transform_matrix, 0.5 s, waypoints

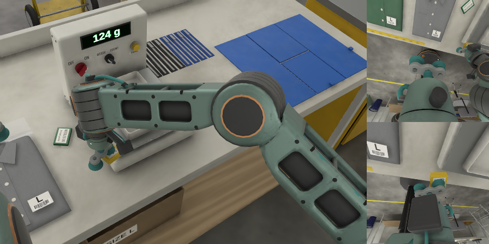R 634 -18 129, 1 -3 -100, 48 -88 3, 0. L 622 182 337, 1 0 -100, 0 -100 0, 40. Camera 156 165 842, 50 -43 -75, -57 -82 9
right matrix: 0.879 0.477 0.013 0.634 0.477 -0.879 -0.027 -0.018 -0.001 0.030 -1.000 0.129; gripper: 0.000
left matrix: 1.000 -0.001 0.008 0.622 0.000 -1.000 -0.004 0.182 0.008 0.004 -1.000 0.337; gripper: 0.040

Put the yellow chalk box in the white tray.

right matrix: 0.951 0.308 -0.004 0.709 0.308 -0.951 -0.005 -0.176 -0.005 0.004 -1.000 0.143
left matrix: 1.000 0.000 0.008 0.622 0.000 -1.000 -0.004 0.182 0.008 0.004 -1.000 0.337
